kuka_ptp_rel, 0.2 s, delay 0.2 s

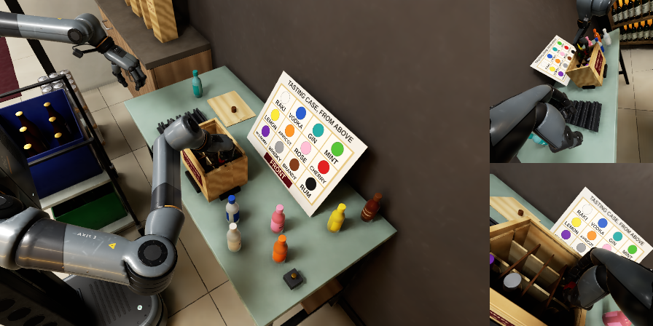R joints 54 54 -63 112 36 -73 74, 613 -114 139, 1 1 -100, 100 -3 1, 10, tips 16 33 123, 24 57 124, 6 62 124, -14 43 57. L joints 19 104 -19 123 114 -47 -20, 500 303 224, 1 0 -100, -67 75 0, 34, tips 17 -21 123, 26 -72 124, 6 -72 124, -13 -40 66. Torso joints 656. Base. Camera 314 -704 911, 35 53 -77, 83 -56 -1

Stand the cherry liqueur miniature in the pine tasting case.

R: PTP_REL {A1 0.04, A2 0.02, A3 0.05, A4 0.08, A5 0.06, A6 -0.09, A7 0.00}
R: GRIP(8.5)
R: SET_thumb({thumb_x -2.0, thumb_y -15.2, thumb_z 4.1})
R: SET_index({index_x 0.0, index_y 7.0, index_z 2.0})
R: SET_middle({middle_x 0.0, middle_y 10.8, middle_z 3.7})
L: GRIP(34.6)
